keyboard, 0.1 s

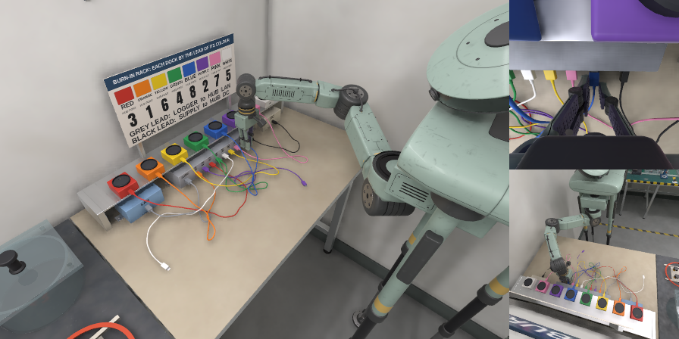R -33 693 921, 0 100 0, 64 0 77, 15. Base. Camera 1582, 0 67 74, 100 1 0

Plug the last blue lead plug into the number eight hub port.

> a1 x7
